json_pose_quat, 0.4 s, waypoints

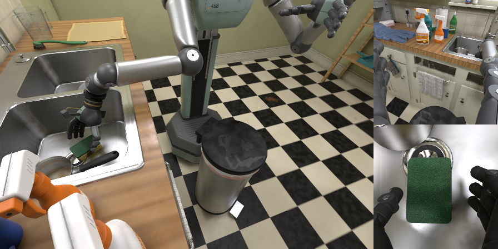R 418 -688 787, 34 -47 -81, -82 -58 -1, 91, tips 0 -55 145, 23 53 147, 0 53 146, -23 53 147. L 507 62 1192, 39 -92 -7, -92 -39 -2, 126, tips 0 76 145, 23 -74 147, 0 -74 147, -23 -74 147. Camera 926 -459 1340, -63 24 -74, 32 95 3
{"right": {"position": [0.418, -0.688, 0.787], "rotation": [0.138, 0.844, -0.439, 0.274], "gripper": 0.091, "thumb": [0.000, -0.055, 0.145], "index": [0.023, 0.053, 0.147], "middle": [0.000, 0.053, 0.146], "ring": [-0.023, 0.053, 0.147]}, "left": {"position": [0.507, 0.062, 1.192], "rotation": [0.371, 0.608, -0.408, 0.572], "gripper": 0.126, "thumb": [0.000, 0.076, 0.145], "index": [0.023, -0.074, 0.147], "middle": [0.000, -0.074, 0.147], "ring": [-0.023, -0.074, 0.147]}}

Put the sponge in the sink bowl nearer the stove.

{"right": {"position": [0.421, -0.690, 0.851], "rotation": [0.137, 0.847, -0.435, 0.274], "index": [0.023, 0.052, 0.147], "middle": [0.000, 0.054, 0.146]}, "left": {"rotation": [0.371, 0.607, -0.408, 0.572]}}
